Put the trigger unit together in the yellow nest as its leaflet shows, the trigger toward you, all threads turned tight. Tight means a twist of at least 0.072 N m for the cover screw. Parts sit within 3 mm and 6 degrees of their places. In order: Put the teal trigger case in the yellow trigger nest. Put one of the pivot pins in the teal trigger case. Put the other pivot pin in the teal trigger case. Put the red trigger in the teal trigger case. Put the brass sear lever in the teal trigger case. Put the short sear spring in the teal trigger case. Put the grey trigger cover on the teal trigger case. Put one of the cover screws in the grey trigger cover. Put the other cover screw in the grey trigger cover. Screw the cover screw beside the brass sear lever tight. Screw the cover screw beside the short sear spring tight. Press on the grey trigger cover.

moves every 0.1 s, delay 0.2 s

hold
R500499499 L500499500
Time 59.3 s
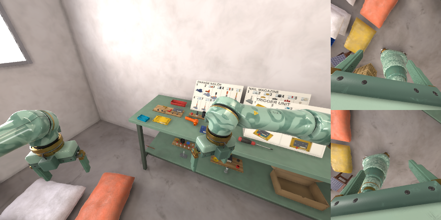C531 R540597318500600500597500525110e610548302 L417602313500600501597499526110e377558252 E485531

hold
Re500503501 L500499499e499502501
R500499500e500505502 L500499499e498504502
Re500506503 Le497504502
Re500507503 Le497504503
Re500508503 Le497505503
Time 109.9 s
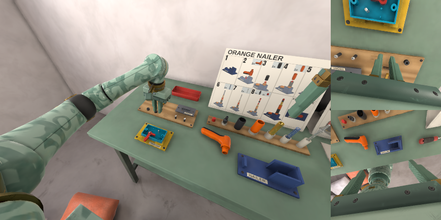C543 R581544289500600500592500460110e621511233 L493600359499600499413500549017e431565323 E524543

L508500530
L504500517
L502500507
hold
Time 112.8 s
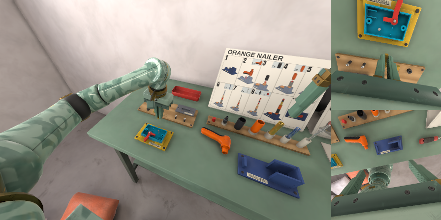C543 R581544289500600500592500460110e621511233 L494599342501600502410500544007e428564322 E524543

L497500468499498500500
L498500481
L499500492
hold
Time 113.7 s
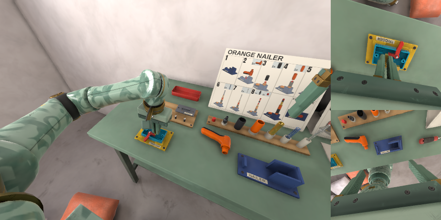C543 R581544289500600500592500460110e621511233 L492599324500600500408500540007e422563321 E524543

L499505499
L499505499
L500504500
L500505500
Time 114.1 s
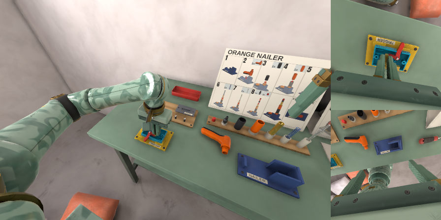C543 R581544289500600500592500460110e621511233 L492601324500600500408500540007e422564321 E524543

L500505500
hold
hold
hold
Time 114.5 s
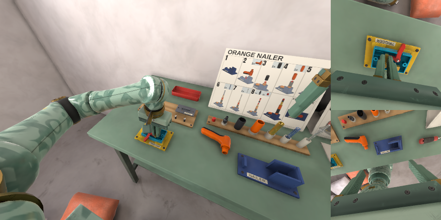C543 R581544289500600500592500460110e621511233 L492604324500600500408500540007e421566320 E524543

L499500499500500500506
hold
hold
hold
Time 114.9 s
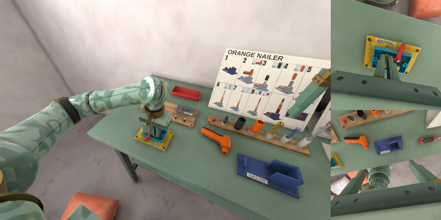C543 R581544289500600500592500460110e621511233 L492604324500600500408500540013e421566320 E524543

L500495501500499500500
L501487504500496500500
L502486517500485500500
L504492537500468500500
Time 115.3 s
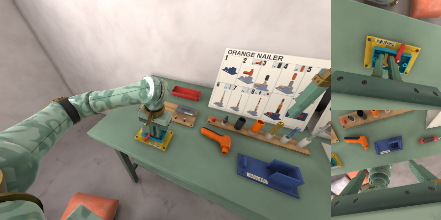C543 R581544289500600500592500460110e621511233 L492603324500600500408500540013e421566320 E524543

L505496551500456500500e512491506
L505497557501450500500e516492507
L506497557501449500500
L505497555501452500500
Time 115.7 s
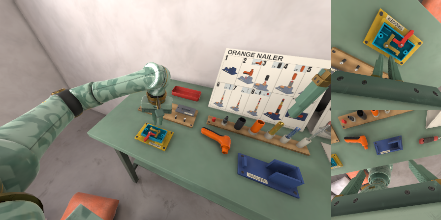C543 R581544289500600500592500460110e621511233 L494599339500600499400500497013e425560323 E524543

L504498545501460500500
L503498532501471500500
L502498518502483500500
L500499507
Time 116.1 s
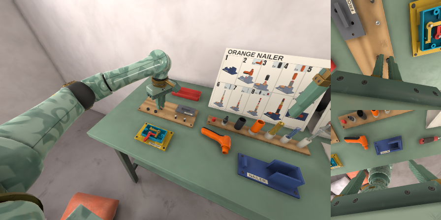C543 R581544289500600500592500460110e621511233 L496598362500600499426499433013e434555326 E524543

L500500501501499500500
hold
hold
hold
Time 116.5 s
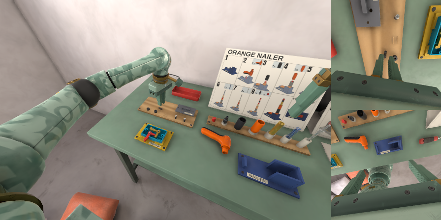C543 R581544289500600500592500460110e621511233 L496598367500600500437500422013e437554327 E524543

hold
L499505501500498500504
L498511502500495500500
L497515501500494500500
